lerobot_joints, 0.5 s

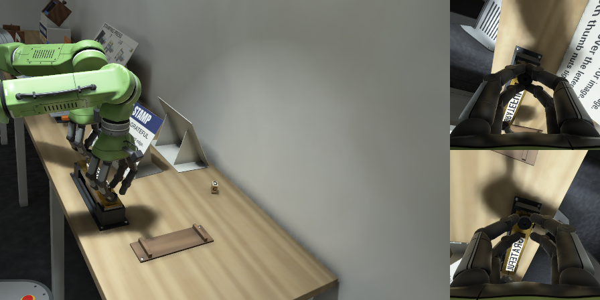R joints -13 -37 75 62 136 125 -72, 412 -123 91, 0 0 -100, -76 -65 0, 16, tips 18 -16 147, 18 16 147, -18 16 146, -18 -16 146. L joints -28 -43 65 82 132 131 21, 333 61 89, 0 0 -100, 76 65 0, 0, tips 19 6 146, 18 -5 146, -18 -6 145, -18 6 146. Torso joints 780. Base. Camera 442 -907 600, 25 87 -43, 97 -19 18
{"right_j1.pos": -12.6, "right_j2.pos": -36.8, "right_j3.pos": 75.4, "right_j4.pos": 62.0, "right_j5.pos": 136.1, "right_j6.pos": 125.2, "right_j7.pos": -72.0, "right_grip.pos": 13, "right_thumb_x.pos": 18.4, "right_thumb_y.pos": -16.1, "right_thumb_z.pos": 146.8, "right_index_x.pos": 18.4, "right_index_y.pos": 16.4, "right_index_z.pos": 146.6, "right_middle_x.pos": -18.4, "right_middle_y.pos": 16.4, "right_middle_z.pos": 146.3, "right_ring_x.pos": -18.4, "right_ring_y.pos": -16.1, "right_ring_z.pos": 146.3, "left_j1.pos": -28.3, "left_j2.pos": -43.0, "left_j3.pos": 65.3, "left_j4.pos": 81.7, "left_j5.pos": 132.3, "left_j6.pos": 131.2, "left_j7.pos": 21.4, "left_grip.pos": 0, "left_thumb_x.pos": 19.2, "left_thumb_y.pos": 5.9, "left_thumb_z.pos": 145.9, "left_index_x.pos": 18.4, "left_index_y.pos": -5.0, "left_index_z.pos": 146.4, "left_middle_x.pos": -18.4, "left_middle_y.pos": -5.6, "left_middle_z.pos": 145.4, "left_ring_x.pos": -18.4, "left_ring_y.pos": 5.9, "left_ring_z.pos": 145.7, "t1.pos": 780.2, "forward.pos": 0.0, "left.pos": 0.0, "turn_left.pos": 0.0}

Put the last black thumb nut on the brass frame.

{"right_j1.pos": -12.6, "right_j2.pos": -36.8, "right_j3.pos": 75.4, "right_j4.pos": 62.0, "right_j5.pos": 136.1, "right_j6.pos": 125.2, "right_j7.pos": -72.0, "right_grip.pos": 13, "right_thumb_x.pos": 18.4, "right_thumb_y.pos": -15.9, "right_thumb_z.pos": 146.9, "right_index_x.pos": 18.4, "right_index_y.pos": 16.1, "right_index_z.pos": 146.6, "right_middle_x.pos": -18.4, "right_middle_y.pos": 16.3, "right_middle_z.pos": 146.3, "right_ring_x.pos": -18.4, "right_ring_y.pos": -17.0, "right_ring_z.pos": 146.7, "left_j1.pos": -28.4, "left_j2.pos": -42.3, "left_j3.pos": 63.7, "left_j4.pos": 81.7, "left_j5.pos": 133.4, "left_j6.pos": 129.5, "left_j7.pos": 22.6, "left_grip.pos": 0, "left_thumb_x.pos": 18.8, "left_thumb_y.pos": -4.8, "left_thumb_z.pos": 140.7, "left_index_x.pos": 18.4, "left_index_y.pos": 11.7, "left_index_z.pos": 137.2, "left_middle_x.pos": -18.4, "left_middle_y.pos": 8.2, "left_middle_z.pos": 138.9, "left_ring_x.pos": -18.4, "left_ring_y.pos": -8.6, "left_ring_z.pos": 137.9, "t1.pos": 780.2, "forward.pos": 0.0, "left.pos": -0.2, "turn_left.pos": 0.0}
